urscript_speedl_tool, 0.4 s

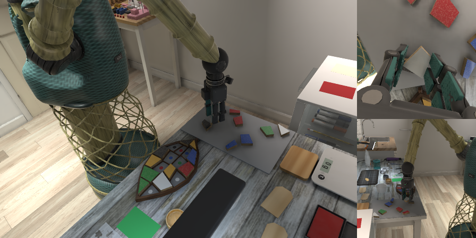R 85 600 703, 0 100 0, 35 0 -94, 42. Camera 668, -6 65 75, 100 10 0

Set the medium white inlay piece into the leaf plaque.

speedl(in_tool([-0.124, 0.107, -0.001, -0.01, -0.01, 1.36]), a=5)
rq_move(173)
